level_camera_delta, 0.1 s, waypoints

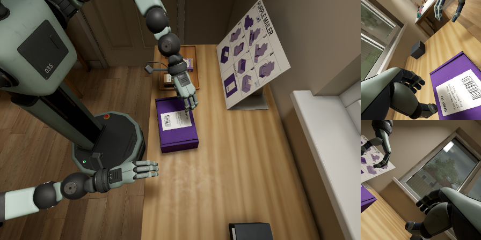R -92 542 127, 75 63 20, 63 -77 8, 35, tips 13 15 104, 18 63 105, 3 63 105, -11 64 102. L 12 535 359, 5 100 -7, -50 8 86, 43, tips 13 -12 105, 18 -67 106, 4 -67 106, -10 -68 103. Base. Camera 1476, 0 88 48, 100 0 0

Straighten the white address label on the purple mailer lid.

R500500501500500500499t499501500i500500500m500500500 L451490579496488497499t500500500i500500500m500500500r500501500 B500499500
